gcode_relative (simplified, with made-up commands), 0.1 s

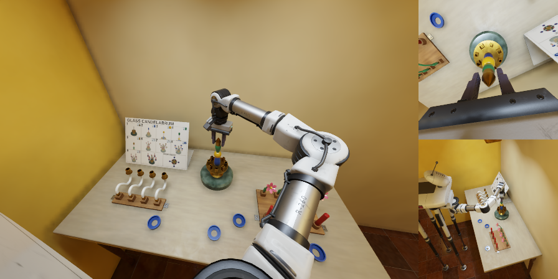R 761 188 1048, 0 0 -100, 7 100 0, 38. Base. Camera 250 32 1482, 73 29 -62, 37 -93 0

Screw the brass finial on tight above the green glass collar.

G91 G1 X0.2 Y-0.7 Z0.1 A0.3 B0.2 C12.5 S37.7
